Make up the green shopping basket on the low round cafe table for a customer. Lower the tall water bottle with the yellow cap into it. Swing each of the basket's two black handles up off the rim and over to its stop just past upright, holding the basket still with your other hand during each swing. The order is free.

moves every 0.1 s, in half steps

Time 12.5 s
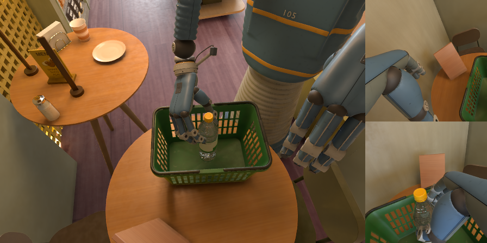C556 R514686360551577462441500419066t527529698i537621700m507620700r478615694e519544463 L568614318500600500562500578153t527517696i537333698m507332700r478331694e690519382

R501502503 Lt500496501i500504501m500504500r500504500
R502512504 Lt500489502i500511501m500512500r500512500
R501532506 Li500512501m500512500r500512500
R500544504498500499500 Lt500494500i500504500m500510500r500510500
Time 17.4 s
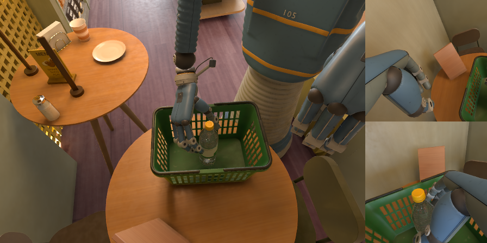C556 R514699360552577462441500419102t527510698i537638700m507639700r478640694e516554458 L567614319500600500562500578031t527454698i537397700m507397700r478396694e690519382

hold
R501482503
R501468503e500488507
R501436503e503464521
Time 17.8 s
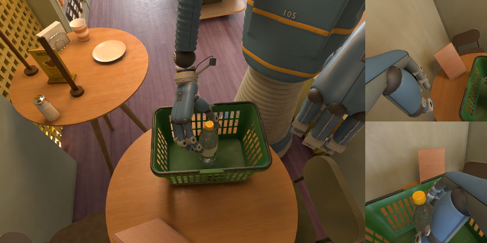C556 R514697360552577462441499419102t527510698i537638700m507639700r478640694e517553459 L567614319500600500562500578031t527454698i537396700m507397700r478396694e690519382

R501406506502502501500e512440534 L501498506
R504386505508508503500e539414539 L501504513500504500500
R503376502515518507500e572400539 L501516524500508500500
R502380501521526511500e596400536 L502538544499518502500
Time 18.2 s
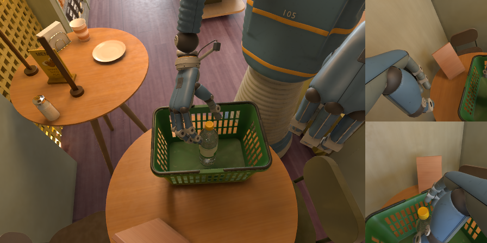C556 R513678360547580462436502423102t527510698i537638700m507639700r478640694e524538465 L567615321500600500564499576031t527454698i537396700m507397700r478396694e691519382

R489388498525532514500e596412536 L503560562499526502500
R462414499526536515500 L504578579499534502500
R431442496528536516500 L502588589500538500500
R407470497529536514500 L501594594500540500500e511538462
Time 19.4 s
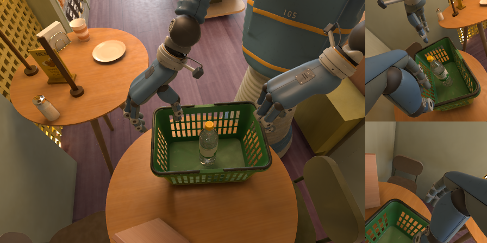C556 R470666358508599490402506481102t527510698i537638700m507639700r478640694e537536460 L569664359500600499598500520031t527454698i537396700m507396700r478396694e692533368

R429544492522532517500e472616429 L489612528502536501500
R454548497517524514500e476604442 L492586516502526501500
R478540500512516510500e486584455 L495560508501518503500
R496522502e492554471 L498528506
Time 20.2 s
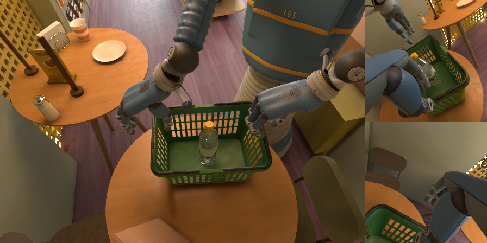C556 R461674358500600500400500496102t527510698i537638700m507639700r478640694e535552450 L567679361500600500600500503031t527454698i537396700m507396700r478396694e686545359

hold
R501498503
hold
hold
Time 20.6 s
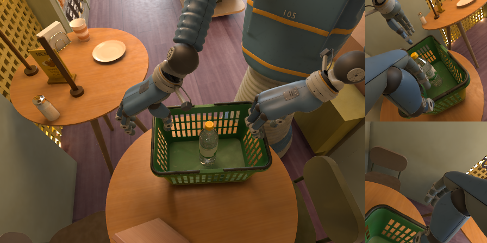C556 R461674358500600500400500496102t527510698i537638700m507639700r478640694e534552450 L567679361500600500600500503031t527454698i537396700m507396700r478396694e686545358

hold
hold
R501510503t500504500i500498500m500496500r500496500e477530492 L498514506
R499526502t500512500i500490500m500488500r500488500e467540493 L498528506
R497548501m500488500e465552487 L497546508
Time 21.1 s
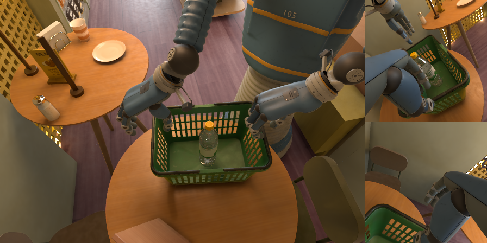C556 R462676357500600501400500496093t527515698i537635700m507633700r478634694e533553450 L567681361500600500600500503031t527454698i537396700m507396700r478396694e685546358

R494562501t500510500i500489500m500488500r500488500e474560481 L497552505
R497564501t500509500i500488500m500488500r500488500e482560479 L498554506
R501556503t499509500i500488500m500488500r500488500e488556478 L500552504
R502544504t499509500i500487500m500487500r500487500e490550482 L503546507
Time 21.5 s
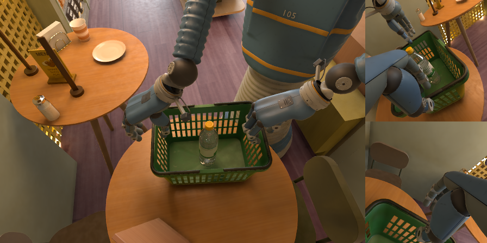C556 R461685357500600501400500496067t527527698i537621700m507619700r478620694e530560448 L566689361500600500600500503031t527454698i537396700m507396700r478396694e683553354

R502534504t500510500i500486500m500487500r500487500e493544486 L503538507
R501522506t500510500i500493500m500494500r500494500e490538489 L501522506
Rt500511500i500494500m500496500r500495500
Rt500502499i500496499m500498499 L498500506
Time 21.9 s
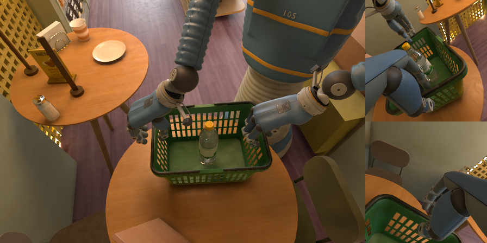C556 R461692357500600500400500496042t526539698i536607700m507606700r478607694e531562447 L567695361500600500600500504031t527454698i537396700m507396700r478396694e684560351

Rt501508498i500492498m500495499
Rt500503499i500498499m500499499
Rt501511498i500496499m500498499
Rt501516496i500492498m500497499
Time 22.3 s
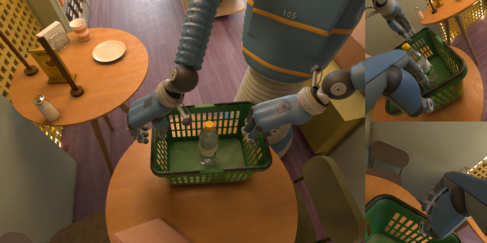C556 R461691357500600500400500496028t527548697i536601699m507602699r478605694e531563447 L566695361500600500600500504031t527454698i537396700m507396700r478396694e684560351

Rt501517496i500491498m500496499
Rt499492503i501506502m500503502 L502500508
Rt499487504m500504502
Rt499486504
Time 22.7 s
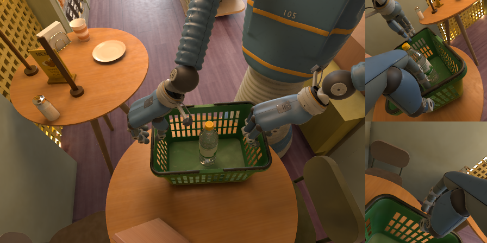C556 R461691357500600500400500496023t527552697i537599699m507602699r478605694e531563447 L567695361500600500600500504031t527454698i537396700m507396700r478396694e684560350

Rt500496501m500501500
Rt500501500
Rt500503499
hold
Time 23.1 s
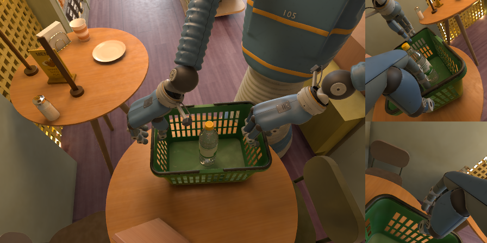C556 R461692357500600500400500496032t526546698i537603700m507604700r478605694e531563447 L567695361500600500600500504031t527454698i537396700m507396700r478396694e685560350

Rt500507500i500494500m500495500r500494500 Lt500494500i500505500m500506500r500505500
Rt500506500
Rt500506500i500494500m500494500r500494500 Lt500494500i500506500m500506500r500505500
Rt500506500i500494500m500494500r500494500 Lt500495500i500506500m500506500r500505500
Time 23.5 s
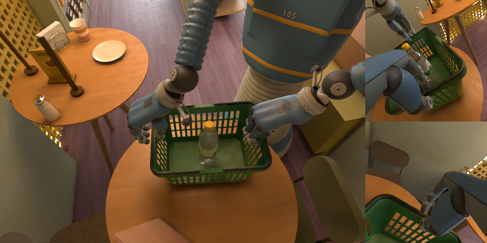C556 R461692357500600500400500496019t527552698i537597700m507597700r478598694e531563447 L567695361500600500600500504019t527448698i537402700m507403700r478401694e685560350

Rt500505500i500494500m500494500r500494500 Lt500495500i500506500m500506500r500505500
Rt500500499i500494500m500494500r500494499 Lt500500499i500506500m500506500r500505500
Rt500499499i500494499m500494499r500494499 Lt500501499i500503499m500501499r500505500
Rt500502499i500498499m500499499r500494500 Lt500495499m500502499r500507500
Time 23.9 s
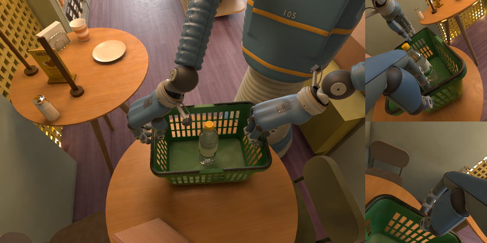C556 R461691357500600500400500496012t526552698i537590700m507591700r478590693e531563447 L566695361499600500600501503015t527448698i537407700m507407700r478408694e684560350

Rt500507499i499498499r500495500 Lt500493499
Rr500499500 Lr500501499
R500496504m500499500r500499499 Lr500503499
R500494504m500499500r500498499 Lm500502499r500503499
R498492503r500498499 Lr500502499
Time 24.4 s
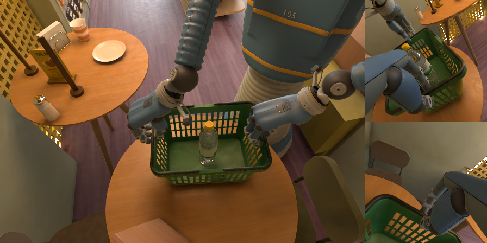C556 R461691357500600500400500496011t526554698i537591700m507591699r478589694e531562447 L566695361499600500600501503013t526446698i537407700m507407700r478409695e684560351

R500490504
R500486504
R500482504
R501478503
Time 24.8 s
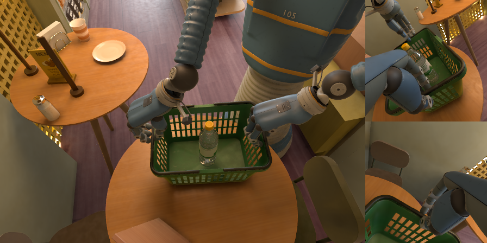C556 R461690357500600500400500496008t526557698i537590700m507591699r478588693e531561447 L567695361500600500600500503013t526446698i537407700m507407700r478408694e684560351

R501474503i500498499m500499500
R501476503
R502482504t500502500
Rt500501500
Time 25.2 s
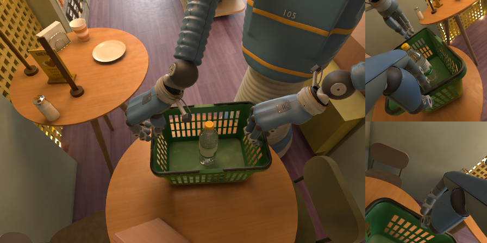C556 R461687357500600500400500496004t527560697i537588699m507590699r478587693e531560448 L566695361500600500600500503013t526446698i537407700m507407700r478408694e684560351

Rt500503501i500498501m500496500r500497500
hold
Rt500504500i500497500m500495500
R500496504t500496500i500506500m500505500r500508500
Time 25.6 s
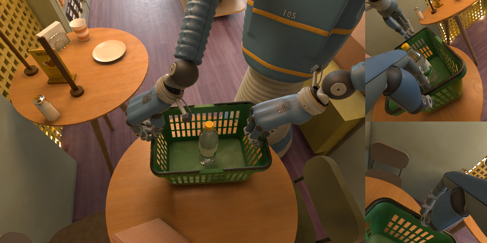C556 R461686357500600500400500496000t527563698i537586700m507586699r478585693e531559448 L566695361500600500600500503013t526446698i537407700m507407700r478408694e684560351

Rt500486500i500515500m500515500r500511499
Rt500486500i500515500m500515500r500512500
Rr500511501
hold
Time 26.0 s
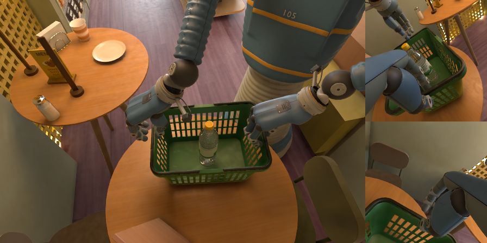C556 R461686357500600500400500496026t527549698i537601699m507601699r478599693e531559448 L566695361500600500600500503013t526446698i537407700m507407700r478408694e684560351

hold
R501498503
R501508503
R498518503
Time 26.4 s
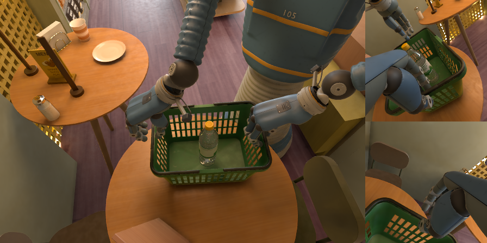C556 R461687357500600500400500496027t527548698i537602699m507602699r478603694e531560448 L567695361500600500600500503013t526446698i537407700m507407700r478408694e684560351

R498526503
R498526503
R500518504
hold
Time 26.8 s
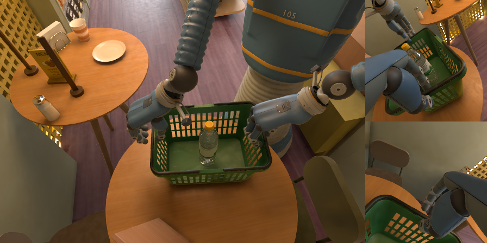C556 R461691357500600501400500496027t527548698i537602699m507602699r478603694e531563447 L566695361500600500600500503013t526446698i537407700m507407700r478408694e684560351

hold
hold
hold
Rt500506500i500496500m500495500r500495500
hold
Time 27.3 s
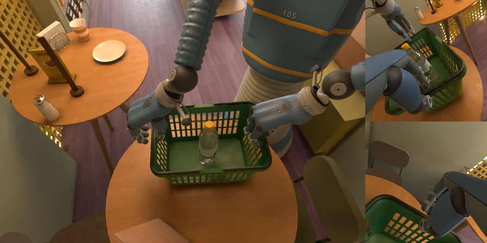C556 R461692357500600500400500496025t527550698i537601699m507600699r478601694e531563446 L566695361500600500600500503013t526446698i537407700m507407700r478408694e684560351

Ri500496500m500495500r500495500
Rt500499500i500496500m500495500r500495500
Ri500496500m500495500r500495500
Ri500496500m500495500r500494500
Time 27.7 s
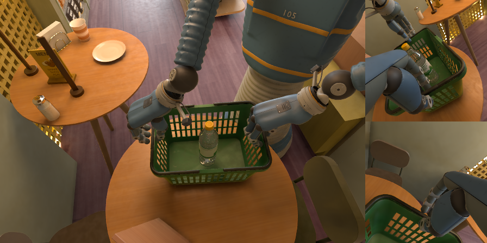C556 R461692357500600500400500496017t527551698i537595699m507592699r478593694e531563446 L567695361500600500600500503013t526446698i537407700m507407700r478408694e684560351

Ri500496500m500495500r500494500
Ri500496500m500495500r500494500
Ri500496500m500499500r500494500
Ri500495500m500501500
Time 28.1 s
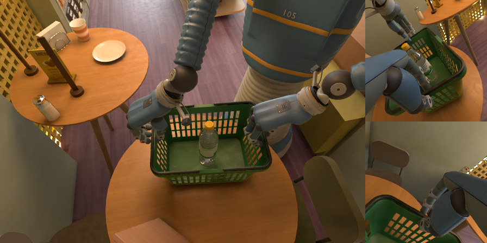C556 R460691357500600500400500496013t527550698i536590700m507589700r478587695e531563446 L566695361500600500600500503013t526446698i537407700m507407700r478408694e684560351

Ri500495500r500500499
Rt500503500i501500500m500499500r500498499
Rt500507499i500499499m500498499
Rt500508498i500498499m500497499r500499499
Ri500497499r501498499
Rt500507498i500495499m500497499
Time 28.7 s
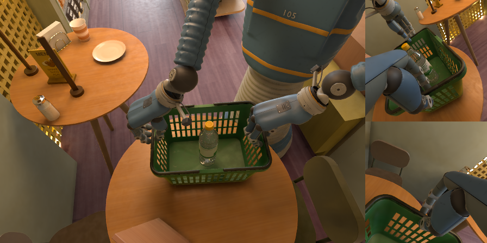C556 R461692357500600501400500496011t527552698i537589700m507589700r478587694e531563446 L567695361500600500600500503013t526446698i537407700m507407700r478408694e684560351

Rr500498499
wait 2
R502496504 Lt501494499r501503499
R505496503
hold
R505496503
R505494503 Lt501493498
R504492505
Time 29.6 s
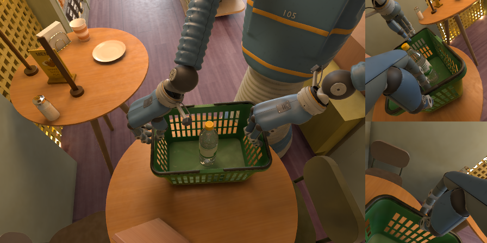C556 R461691357500600500400500496011t527553698i537589700m507589700r478587694e531562446 L567695362500600500600500503013t527446698i537407700m507407700r478409694e684560351

R502490504
R503488502
R503484502
R503480502
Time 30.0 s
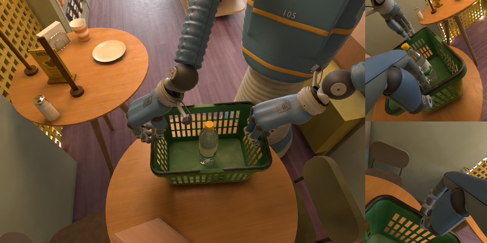C556 R461690357500600500400500496007t527556697i537588700m507589700r478587694e531562447 L567695362500600500600500503013t527446698i537407700m507407700r478409694e684560351

R505476503r501499500
R505472503
hold
hold
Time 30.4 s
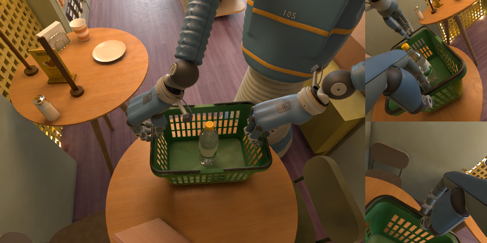C556 R461686357500600500400500496007t527556697i537588700m507589700r478588694e532559448 L567695362500600500600500503013t527446698i537407699m507407700r478409694e684560351

R502494504m500497499
hold
Rt501503500
hold
R504486505
R507466504e486504503
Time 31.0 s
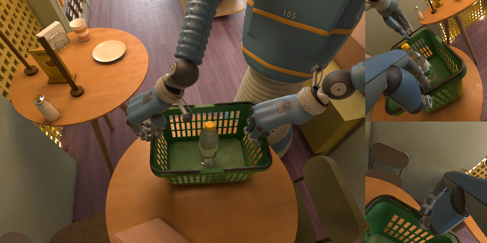C556 R461686357500600500400500496007t527556698i537588700m507589700r478588694e532559448 L567695361500600500600500503013t527446698i537407699m507407700r478409694e684560351

R514440504
R524414504
R539398506
R555392507e511452524
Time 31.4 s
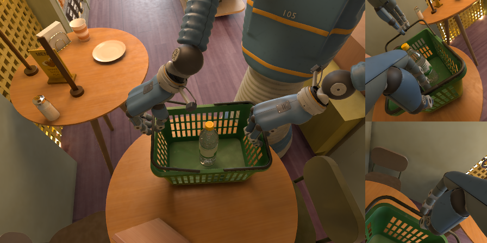C556 R464675357499600500400499496007t527556698i537588700m507589700r478587694e534551451 L567695361500600500600500503013t527446698i537407699m507407700r478409694e684560351

R572394506e509452527
R588402507i500495498e511456526
R602414508e511462524
R612428508e514468519
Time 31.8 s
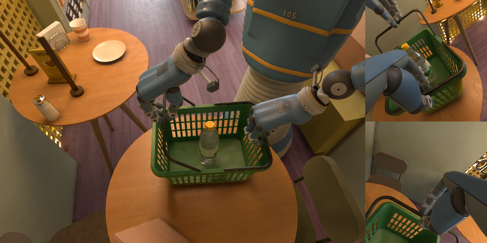C556 R479656358498600499400498496006t527556698i537587700m507588700r478587694e539539457 L567695362500600500600500503013t527446698i537407699m507407700r478409694e684560351

R616444508e505478515
R617460507t500503499e509486508
R612474508i499497499e498498503
R603484507t500504499i499496499m501497499e502504497
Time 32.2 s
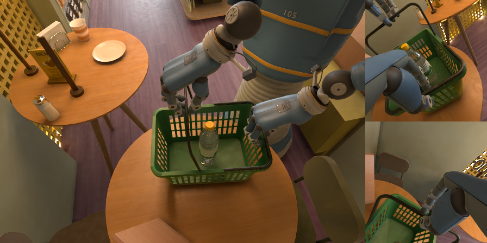C556 R498650359498600500400498496005t527556698i537586699m507587699r478587694e543533461 L567695362500600500600500503013t527446698i537407699m507407700r478409694e684560351

R590494508e500510493
R578500508e495516490
R565504506e489520488
R549504505e490520486
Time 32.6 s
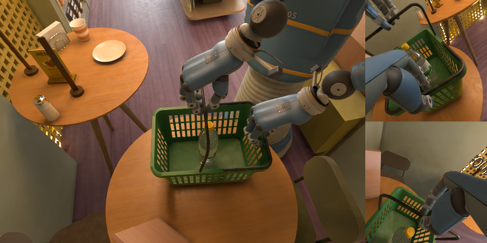C556 R511650359499600500400499496004t527555698i536585699m508586699r478587694e544532462 L567695362500600500600500503013t527446698i537407699m507407700r478409694e684560351

R532502506e493518486
hold
Rt500504499r500499499
hold
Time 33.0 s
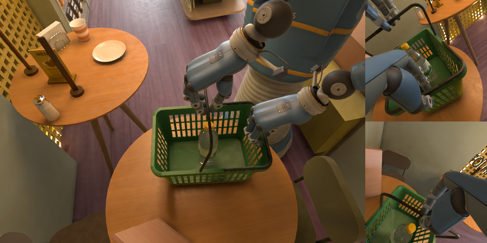C556 R513650359499600500400499496004t527557698i536587700m508587700r478587694e544532462 L567695361500600500600500503013t527447698i537407699m507407700r478409694e684560351

hold
hold
Rt500501499i500498499m500498499r500499500 Lt501496499i500501500m500501499r500501499
Rt500499500i500499500m500499500r500500501 Lt500499500i500499500m500501500r500501500
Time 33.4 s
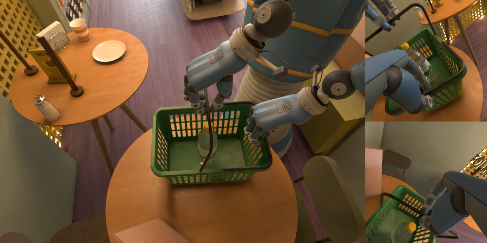C556 R513650359500600500400500496005t527557697i536587700m507587700r478588694e544532462 L567695361500600500600500503014t527447698i537407699m507407700r478409694e684560351

Rt500498500i500501500m500501500r500502500 Lt500501500i500498500m500498500r500498500
Rt500497501i500502500m500503500r500503499 Lt500503500i500497500m500497500r500497500
Rt500496500i500503499m500503499r500504499 Lt500504500i500496500m500495500r500495500
Rt500492500i500512500m500510499r501506499 Lt500507499i500493500m500491500r500489500
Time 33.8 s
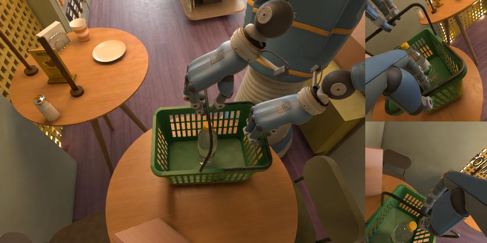C556 R514650359500600500400500496013t527553698i537592700m507592700r478592693e544532462 L567696361500600500600500503022t526451699i537403699m507403700r478404694e684560350

Rt500486500i500522500m500517499r500518500 Lt500504499i500494500
Rt500491500i500515500m500515500r500514500 Lt500501500
R498496503i500505499m500507500 Li500498500
Ri500498500 Lt500499500
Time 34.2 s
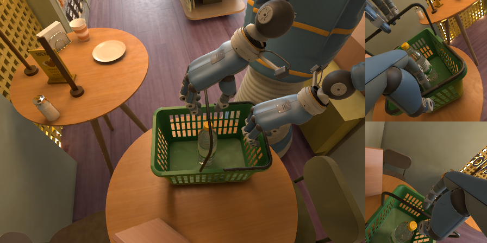C556 R514650359500600500400500496039t527543698i537608700m507608699r478607693e544532461 L567695361500600500600500504030t526454698i537398699m507397700r478396694e684560350

Rt499500500m500499500
hold
R500490504
R501480506
R495460504498500499500
